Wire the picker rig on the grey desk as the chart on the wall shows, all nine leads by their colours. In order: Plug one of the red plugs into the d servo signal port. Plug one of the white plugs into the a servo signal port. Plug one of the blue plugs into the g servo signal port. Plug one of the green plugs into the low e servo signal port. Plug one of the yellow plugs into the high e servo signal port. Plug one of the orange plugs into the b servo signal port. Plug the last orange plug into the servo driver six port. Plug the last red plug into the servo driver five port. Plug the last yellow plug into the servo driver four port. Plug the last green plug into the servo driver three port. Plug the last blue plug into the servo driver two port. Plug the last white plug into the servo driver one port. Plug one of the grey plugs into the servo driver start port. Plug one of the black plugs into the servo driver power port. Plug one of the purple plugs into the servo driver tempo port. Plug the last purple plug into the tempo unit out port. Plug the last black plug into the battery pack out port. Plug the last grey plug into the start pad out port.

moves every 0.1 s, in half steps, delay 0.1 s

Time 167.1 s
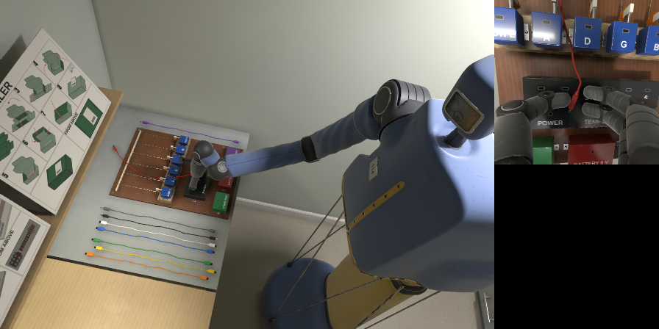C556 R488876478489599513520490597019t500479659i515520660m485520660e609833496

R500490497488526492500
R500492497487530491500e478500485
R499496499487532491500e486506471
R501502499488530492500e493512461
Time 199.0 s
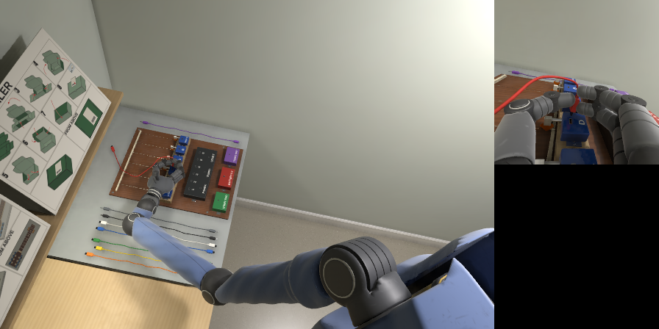C556 R463867488531511594594482471001t500486660i515509660m485510661e518825340

R502498491
Ri500495497
hold
hold
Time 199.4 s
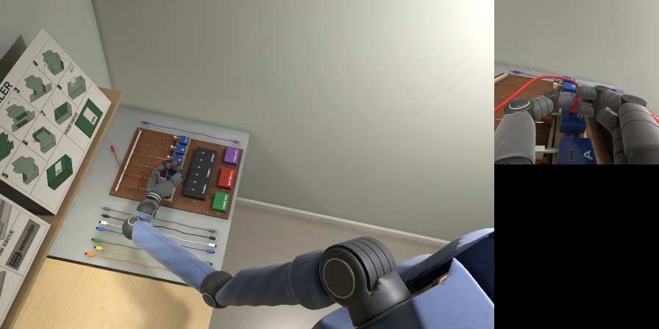C556 R464868487531510594594482471001t500486660i515510661m485510661e518825340

hold
R504498498
R504500498
R501502499
R503496500i500494497m500493496
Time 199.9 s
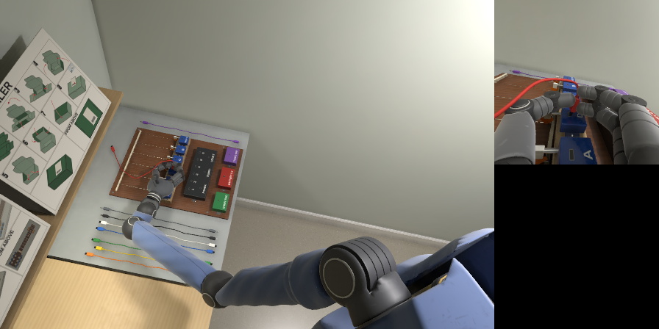C556 R464868487531510594594482471001t500487660i515510661m485510661e518825340

hold
hold
hold
hold
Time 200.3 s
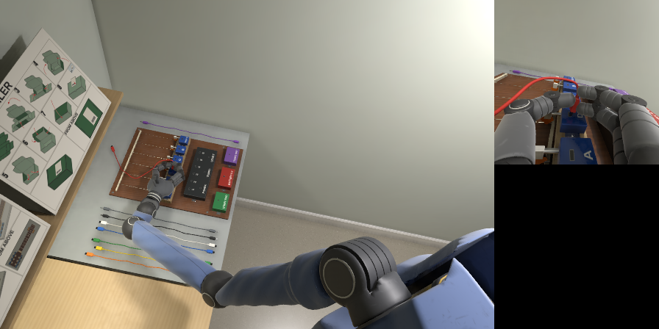C556 R464868487532510594594482471001t500487660i515510661m485510661e518825340

hold
R503496497t500507496i500495497m500494497
R501496496i500494497
R500498497
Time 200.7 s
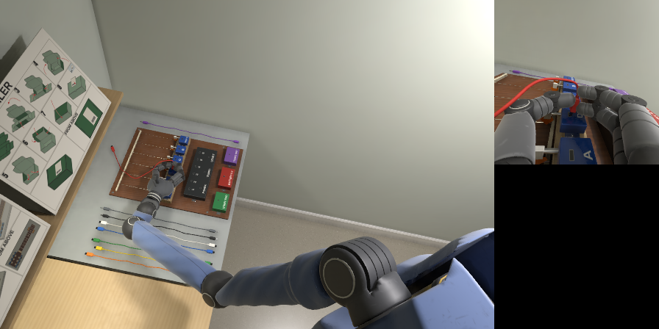C556 R464868487532510594594482471001t500487660i515510661m485510661e518825340

Rt500508496
R500496500
R500496500
hold
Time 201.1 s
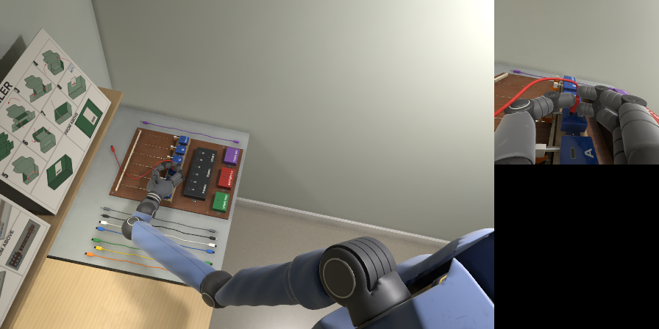C556 R463868487532510594594482471001t500487660i515510661m485510661e518825340

R501496501
R503496503m500493497
hold
R506498500
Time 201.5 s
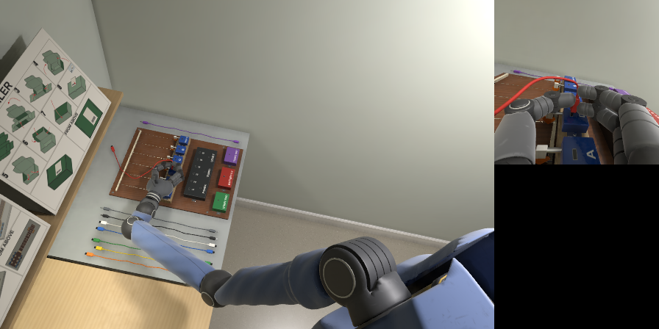C556 R463868487532510594594482471001t500487660i515510661m485510661e517825340

hold
R504500498
R503500497t500509495i500493496m500492496
R503500497
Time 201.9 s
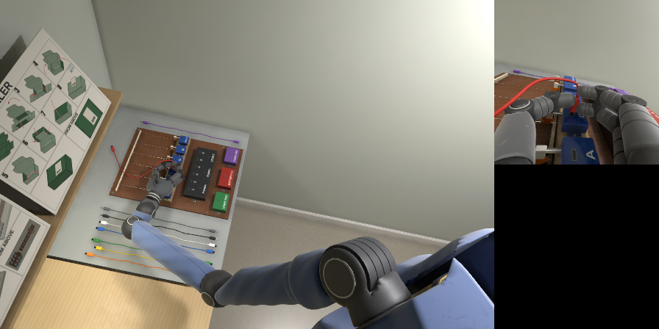C556 R463869487532510594594482471001t500487660i515510661m485510661e517825340

R503500497t500510494i500492495
hold
hold
R503502497500500497500t500513492i500490494m500489494
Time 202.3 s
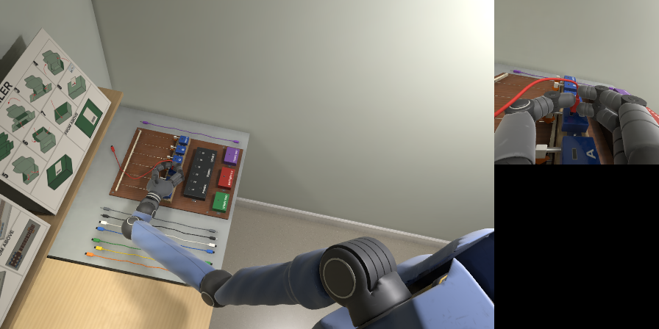C556 R463869487532510594594482471001t500487660i515510661m485510661e517825340

R500502497498500496500t500514491i500489493m500488493
R501502496498500496500
R501504496500500494500
hold
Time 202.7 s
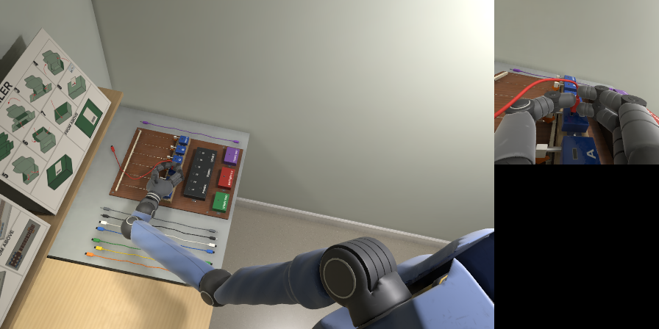C556 R463869487532510594593479470000t500487660i515510661m485510661e517824341

R504504496
R504506496
hold
hold
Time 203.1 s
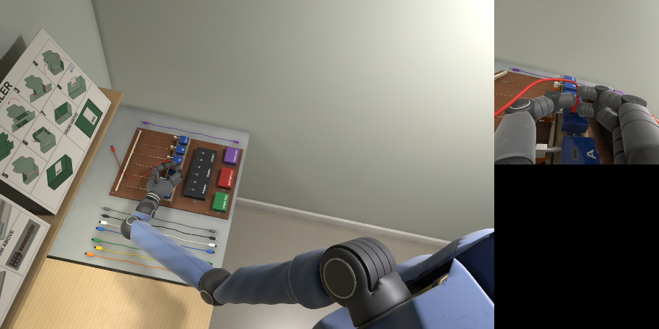C556 R463869487532509594593479470000t500487660i515510661m485510661e516824341

R503502497
R503500497
R504498498
R504496498500500500500
R504496498
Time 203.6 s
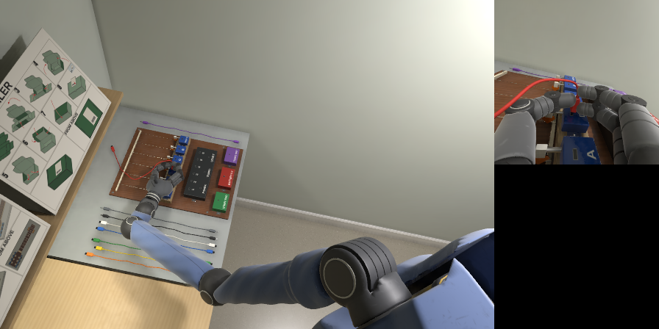C556 R463869487532510594593478470000t500488659i515510661m485510661e517824341

R504496501
hold
R503498503
hold
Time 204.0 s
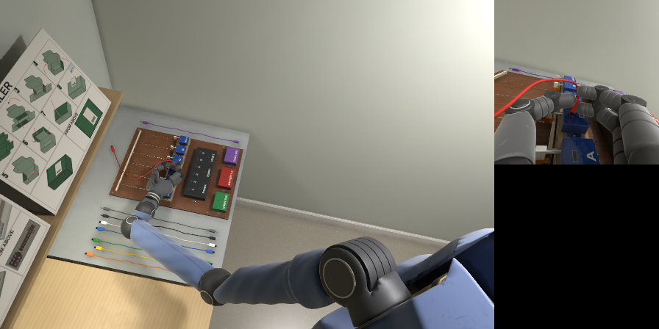C556 R463869488532510594593478470000t500488659i515510661m485510661e516824341

R504500501
hold
hold
R504500498t500515491i500487493m500486493
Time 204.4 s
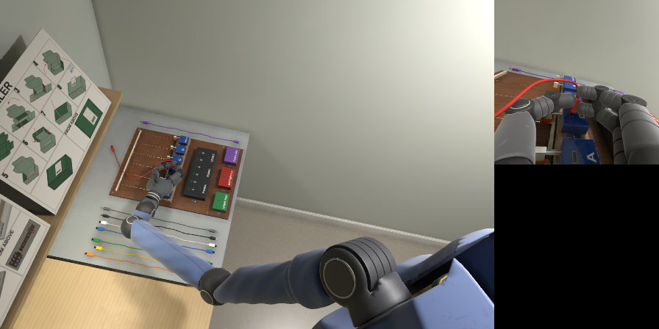C556 R463869488532510594593479470000t500488659i515510661m485510660e516824342

R503502497t500517489i500485492m500485492
R503504497500506500500i500485491
R503504494500512500500
R503504494500512500500m500485491
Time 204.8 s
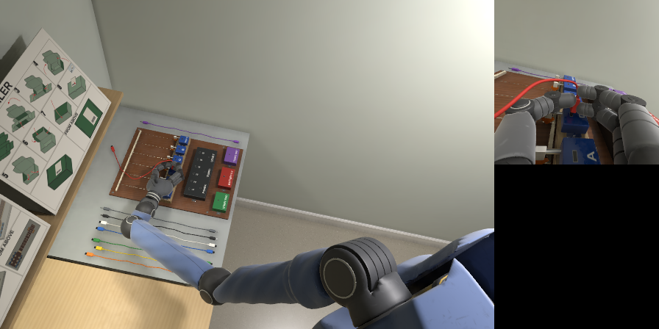C556 R463869488535510593592479468000t500488659i515509661m485510661e512821343

R501506496500508500500e454464520
R503506494500498500500e487492496
R504506493500488500500e523522478
R505508494500482500500e547538473
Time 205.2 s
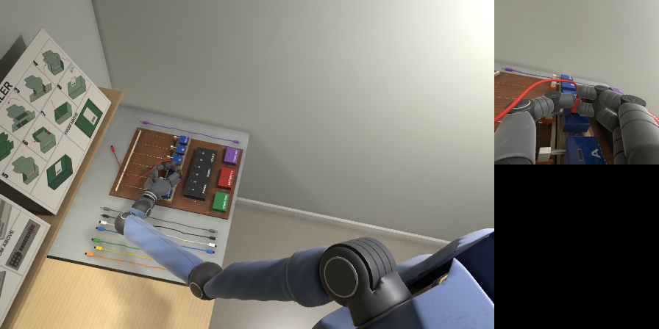C556 R463869487537510592592479466000t500488659i515510661m485510661e512821341

R504508496500482500500e547534481
R503510494499494499500e513510498
R503510494499504499500e475484515
R503510494501506499500e472480515
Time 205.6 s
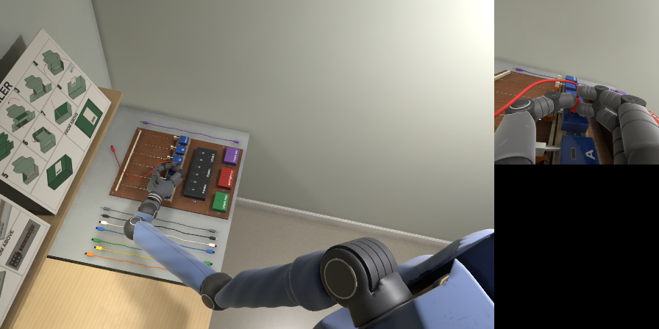C556 R463869487530510595594479472000t500488659i515510661m485509661e515824339

R503510494
hold
hold
hold
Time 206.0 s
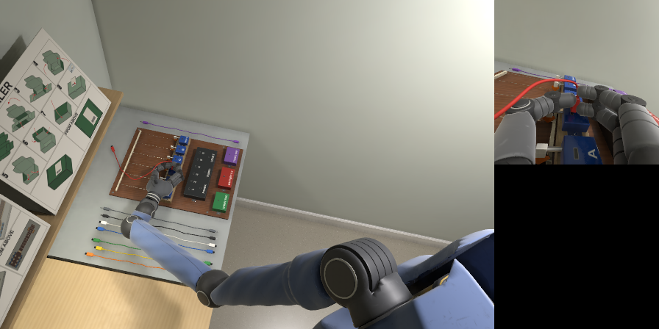C556 R463869487532509594593479470000t500488659i515510661m485510661e514823340

R504510493499500501500
R502510491
R501510490499504501500
R502510489500506500500
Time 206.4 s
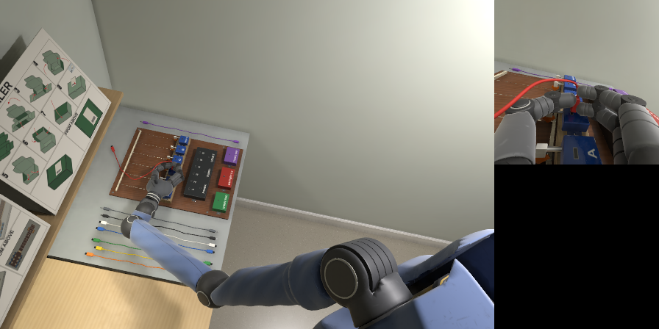C556 R463869487533510594593480470000t500488659i515510661m485509661e513822340

R502510489500498500500
R504510490500492500500
hold
R502512491500500500500
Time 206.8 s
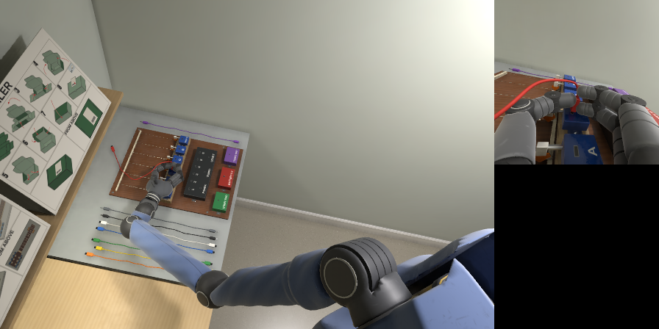C556 R463869487532510594593480470000t500488660i515510661m485510661e515823339

R502512491
hold
hold
R503510494497504500500
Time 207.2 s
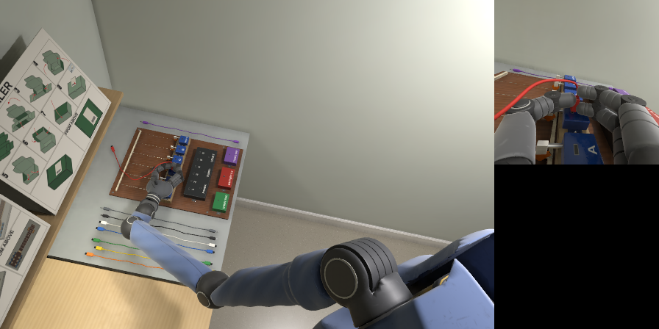C556 R463870487532509594593481470000t500488660i515510660m485509661e514823339

R503510494496510499500
R501510496496512499500
R501510496496510502500
R504512496496504502500
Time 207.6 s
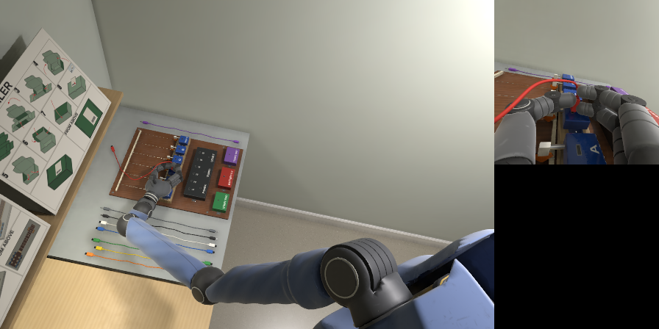C556 R463870487537510592592480465000t500488659i515509660m485510661e509819342

R505512494494498500500
hold
R503514494499502499500
hold
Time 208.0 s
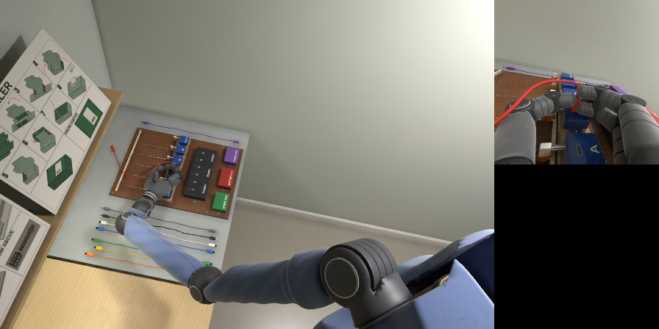C556 R463870487538512592591480465000t500488659i515509660m485510662e507818342

hold
hold
R504508496t500514491i500488494m500486492
R504502496497498500500t500511493i500491496m500489494
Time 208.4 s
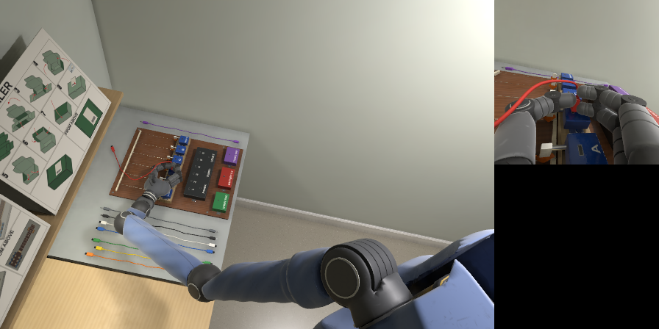C556 R463870487539512591591480463000t500488659i515510660m485510662e507817343

R504500496t500509495i500493497m500491495
R503498497500498500500t500507495i500494497m500492495
R503496497t500506496i500495497m500493496
Rt500506497i500495498m500494496
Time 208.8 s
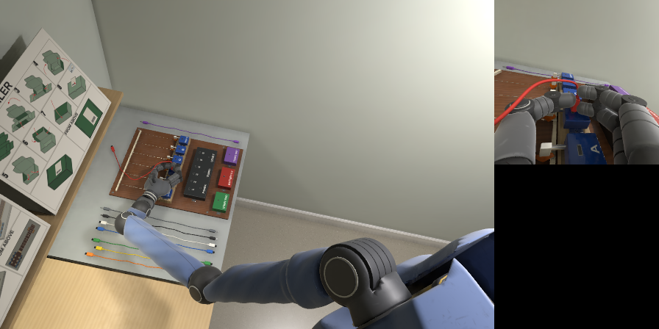C556 R463870487538512592591480465001t500487659i515510661m485510662e508819341

Rt500505497
Ri500496498
Rm500495497
Rt500505498
Rt500504498
hold
Ri500497498
Rt500502498i500499499m500498498
R504496498t500497499i500504499m500504498
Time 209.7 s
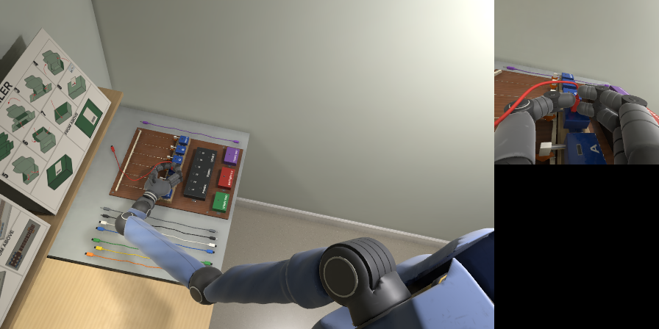C556 R463870487538512592591480465002t500486660i515511661m485511662e509819341

Rt500494499i500507499m500507498
Ri500507499m500507498
R503492500t500496500m500505500
R503490500t500499500i500502500m500502500
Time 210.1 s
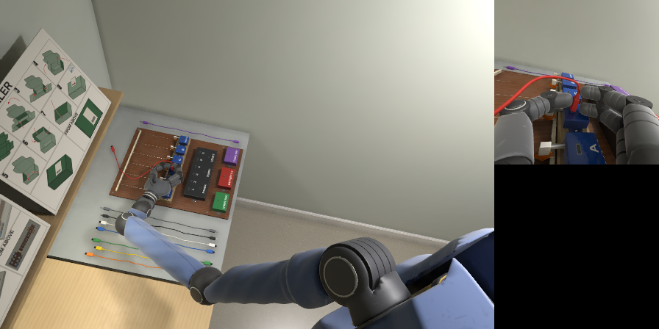C556 R463870486538512592591479465014t500481659i515517660m485517660e509819340

R504490501
R504494501
hold
R503496500
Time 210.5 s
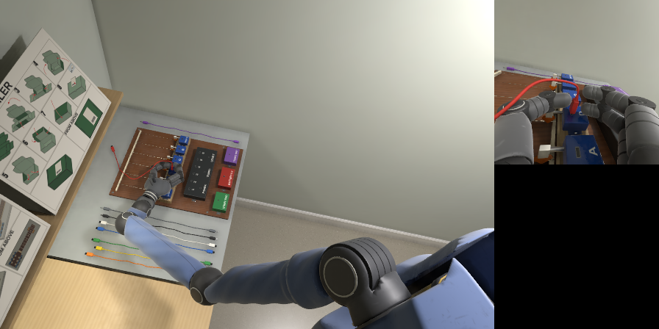C556 R463869487538512592591479465015t500480659i515518660m485518660e509819340

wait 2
R503496500t500506500i500495500m500495500
R500498500
Rt500505500m500495500
Rt500504500i500495500m500495500
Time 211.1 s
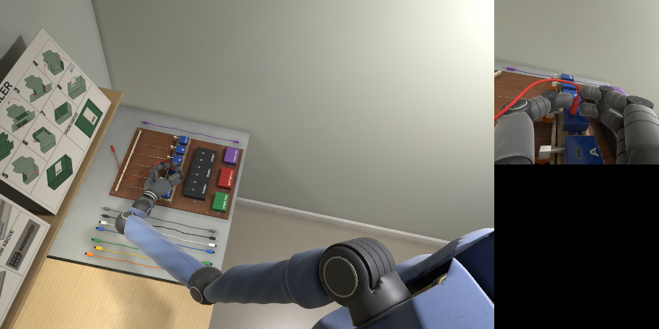C556 R462869487538512592591480465006t500485659i515515660m485514660e508819341

R504496498t500498500i500495500m500499500
Ri500495500m500501500
Ri500495500
Ri500494500
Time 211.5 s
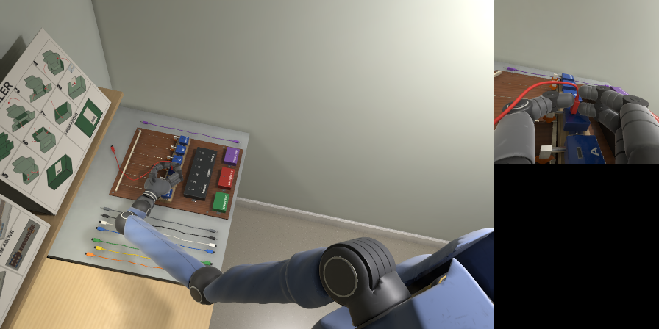C556 R462869487538512592591479465005t500484659i515510660m485513660e508819341

Ri500494500
Ri500494499
Rt500506497i500496497m500495498
Rt500511494i500493494m500492496
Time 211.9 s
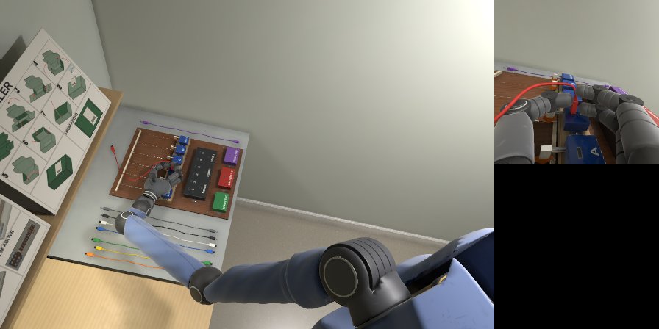C556 R462869487538512592591480465004t500483659i515506661m485514660e508819341

R503498500t500513493i500492494m500490495
R504500498t500513493i500491494
R503502497m500492496
R503504497t500513493i500490494m500490495
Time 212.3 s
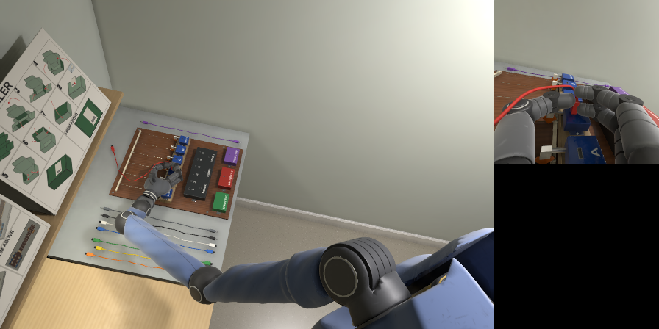C556 R462869487538512592591480465000t500487657i515506659m485511659e508819341

R503506497t500514491i500488493m500489494
R503506497
R503506497
R504508496
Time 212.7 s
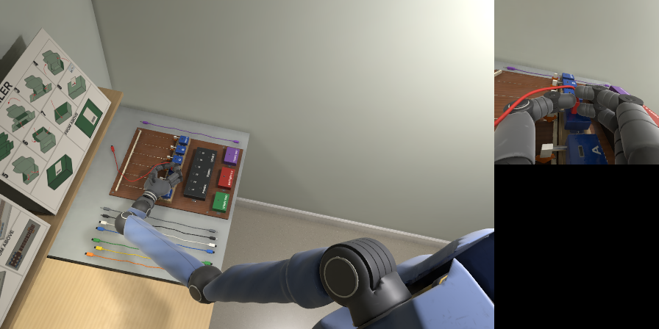C556 R462870487538512592591480465000t500488657i515506659m485511659e508818342

R504510496t500514492
hold
hold
R506504497t500511494i500490495m500490496
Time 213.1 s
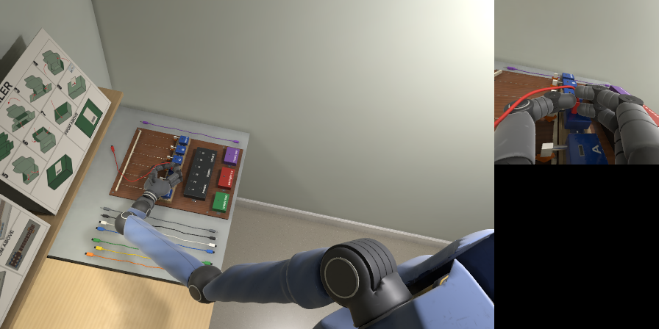C556 R462870487538512592591480465000t500488657i515506659m485511659e507818342

R506500497t500509495i500491496m500492497
R504496498t500506496i500496497m500495497
R504494498t500499499i500505499m500502499
R504494498t500494500i500511500m500506500
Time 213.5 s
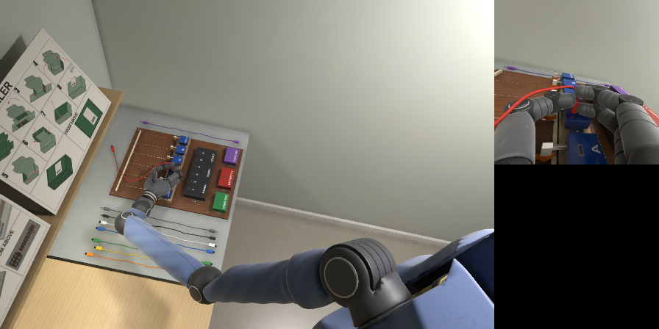C556 R462870487538512592591480465000t500487658i515507660m485511659e508819341

Rt500493501i500511501m500507501
Rt500494501i500509501
Rt500497501i500504501
Rt500499500i500501500m500501500
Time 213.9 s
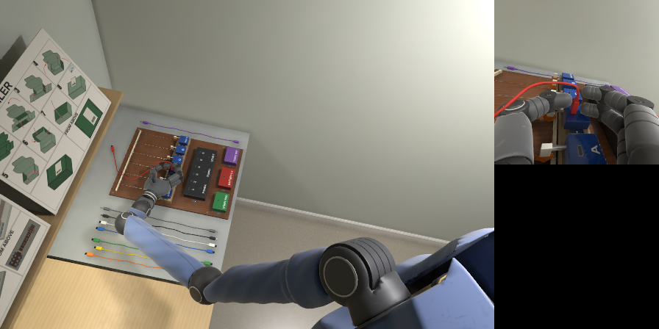C556 R462869487538512592591479465016t500480659i515519660m485518660e508819341

Rt500501500i500499500
Rt500501500
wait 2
R502492491
R501488482
R499484466
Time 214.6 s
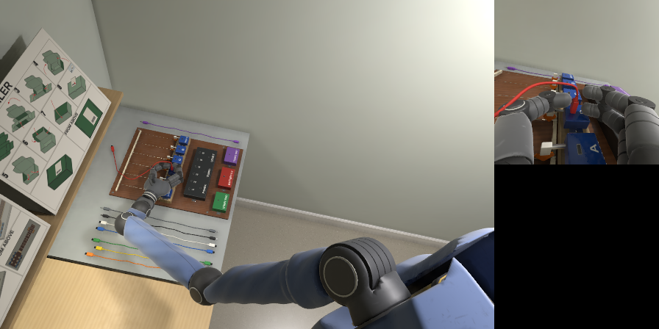C556 R462869485538512592591479465016t500480659i515518660m485519660e509819339

R500480453
R502472436
R506462432500498503500t500498500i500502500m500502500
R517454453499492516500e554538444
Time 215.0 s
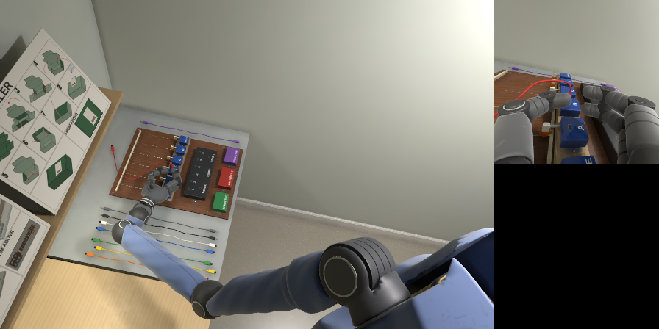C556 R462863473537513592592480466016t500480659i515519660m485519660e513824326

R527448479495484528500m500501500e586550457
R534444490491476533500e604554458
R533444487488468530500e613552454
R535446480487464526500e620548458
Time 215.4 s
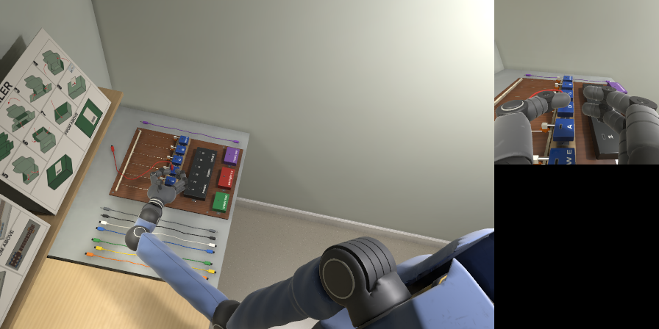C556 R467853469517526595598499482019t500478659i515520660m485520660e534835315

R537446474482456519500e630544465
R540446469478450512500e636538476
R541448464475448504500
R541454459473448497500
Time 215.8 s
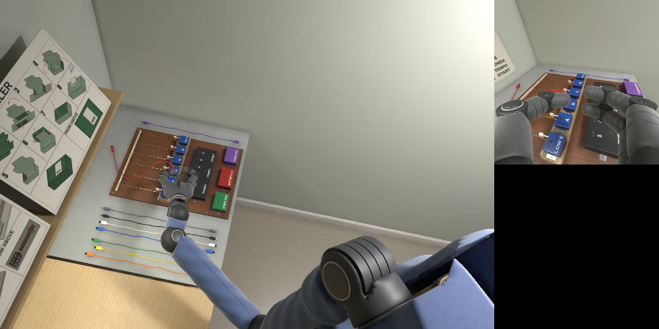C556 R473842463483541589598509515019t500478659i515520660m485520660e561843309

R538464453470450491500
R535470448466454487500
R534478442458458486500e538506535
R533484438453464486500e498500526
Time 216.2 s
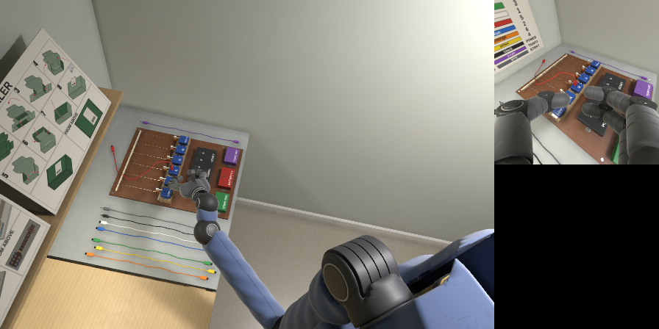C556 R480837451460563567589509545019t500478659i515520660m485520660e576845313

R534494436453466483500e446494505
R531500436454464482500e415490498
R528508434453464481500e421492517
R530518432458464478500e462496538
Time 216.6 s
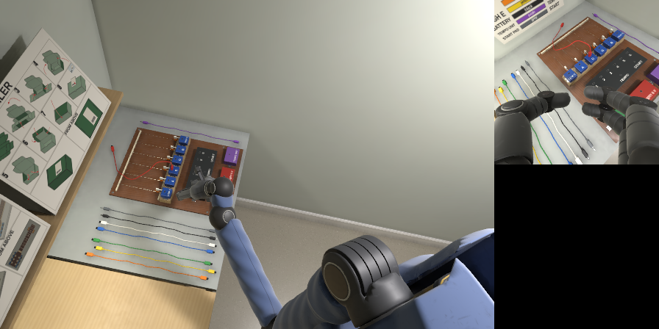C556 R486838436457584532577515562019t500478659i515520660m485520660e566844313

R537532425471460476500e507502522
R541548418483456474500
R542564413495454473500
R538580418502454472500
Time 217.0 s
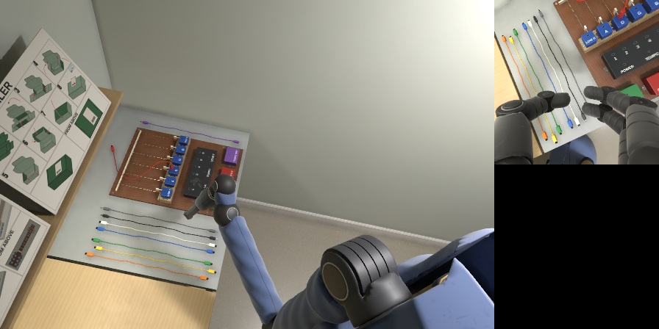C556 R494848418468594510558511581019t500478659i515520660m485520660e575845312

R531596428500454470500
R523604445497456470500
R514602467496462472500
R508590483495468476500
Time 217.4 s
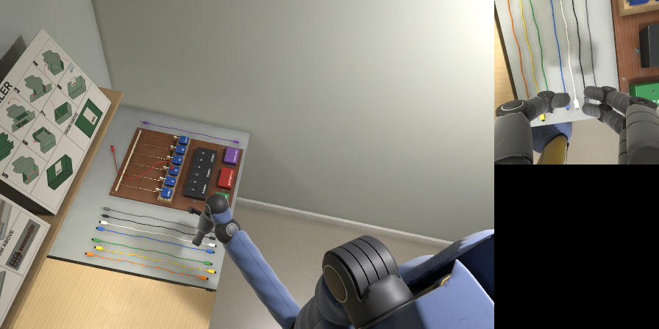C556 R500869406488599504531500595019t500478659i515520660m485520660e592846313

R504572493495476482500
R501552496497484486500
R503532497498490490500
R501516499
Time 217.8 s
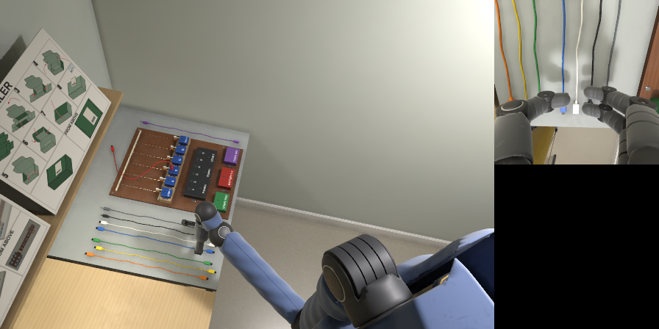C556 R500881405500600500518500598019t500478659i515520660m485520660e596846320

R501504499500498500500
hold
hold
hold
hold
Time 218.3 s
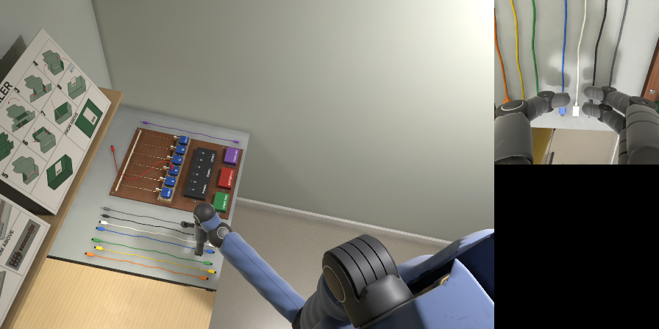C556 R500882405500600500517500599019t500478659i515520660m485520660e596846320

hold
R500496500
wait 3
R501498499
R499500499
R496502502
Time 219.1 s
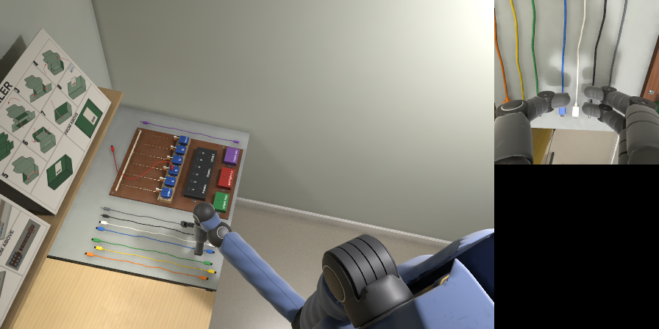C556 R500882405500600500517500599019t500478659i515520660m485520660e595846320

R494502503
R494502500500502500500
R494502500
R494502500
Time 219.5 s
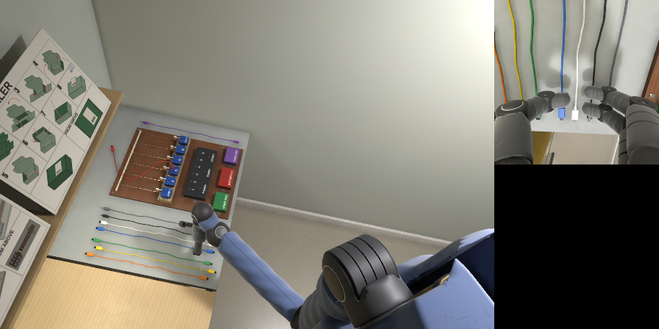C556 R498883405500600500518500598019t500478659i515520660m485520660e594846321

R494502500
R494502500
R493502502
R493502502500502500500
